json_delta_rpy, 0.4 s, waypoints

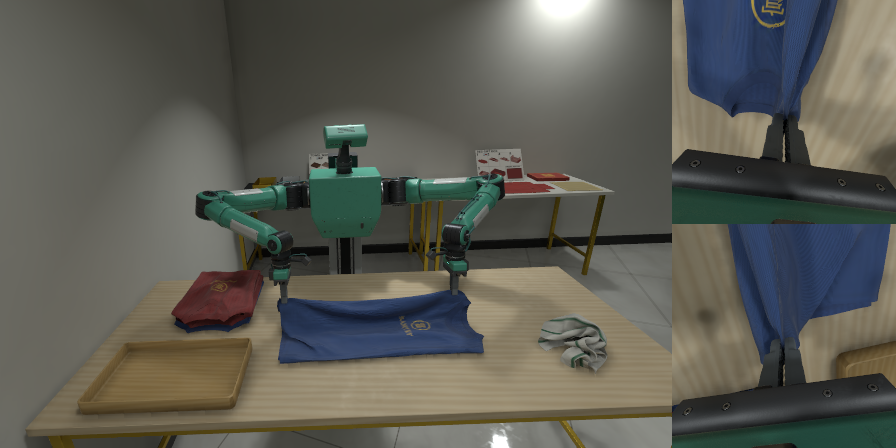R 590 -243 117, 13 1 -99, 99 0 13, 4. L 583 359 118, 14 1 -99, -99 -1 -14, 4. Base. Camera 1684 -63 797, -94 1 -35, 2 100 -3

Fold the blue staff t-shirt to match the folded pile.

{"right": {"position": {"x": -39.7, "y": -0.4, "z": -42.7}, "rotation": {"roll": -0.3, "pitch": -3.4, "yaw": 0.1}, "grip": 0.00}, "left": {"position": {"x": -39.7, "y": 0.8, "z": -43.1}, "rotation": {"roll": -0.2, "pitch": -3.0, "yaw": 0.0}, "grip": 0.00}, "base": {"forward": 0.0, "left": -0.1, "turn_left": 0.0}}
